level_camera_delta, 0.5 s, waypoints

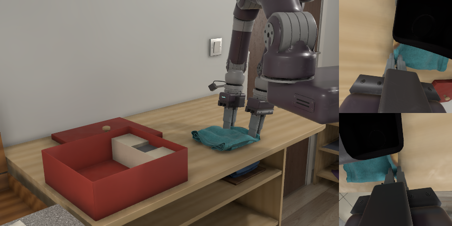R 283 434 1221, -18 98 -3, 75 16 64, 11. L 209 435 1309, -12 99 -11, -75 -16 -65, 10. Base. Camera 456, -1 28 96, 100 2 0

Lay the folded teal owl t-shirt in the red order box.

R499502498500499499494 L498501498500500500495 B500500500
